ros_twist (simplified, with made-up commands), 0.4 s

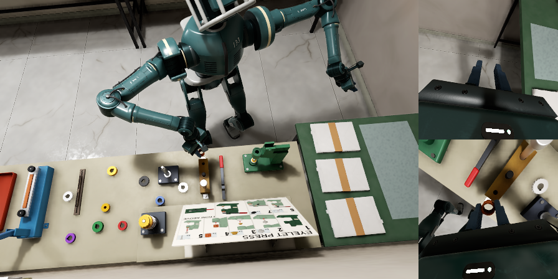R 413 -242 121, 23 13 -97, 50 -87 0, 27. L 392 624 83, 29 67 -68, 92 -39 0, 28. Base. Camera 800 -316 1159, -38 12 -92, 40 92 -5

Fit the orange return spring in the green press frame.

right_twist: {linear: {x: 0.000, y: 0.000, z: 0.000}, angular: {x: 0.00, y: 0.00, z: 0.00}}
right_gripper: {position: 0.022}
left_twist: {linear: {x: 0.000, y: 0.000, z: 0.000}, angular: {x: 0.00, y: 0.00, z: 0.00}}
left_gripper: {position: 0.028}
cmd_vel: {linear: {x: 0.006, y: 0.074}, angular: {z: 0.052}}
